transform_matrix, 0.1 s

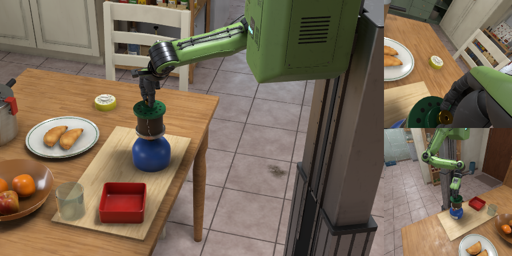R 311 -435 246, 0 -2 -100, 19 -98 2, 19, tips 16 29 124, 23 63 124, 7 63 125, -10 41 58. Base. Camera 411 948 1086, -14 -82 -56, -99 16 1
matrix: 0.981 0.192 -0.003 0.311 0.192 -0.981 -0.019 -0.435 -0.007 0.018 -1.000 0.246; gripper: 0.019; thumb: 0.016 0.029 0.124; index: 0.023 0.063 0.124; middle: 0.007 0.063 0.125; ring: -0.010 0.041 0.058
base: 0.000 0.000 0.000

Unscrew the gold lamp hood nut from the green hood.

matrix: 0.861 0.509 0.010 0.313 0.508 -0.860 -0.044 -0.436 -0.014 0.043 -0.999 0.246; gripper: 0.004; thumb: 0.016 0.042 0.120; index: 0.023 0.059 0.123; middle: 0.006 0.058 0.123; ring: -0.010 0.042 0.056
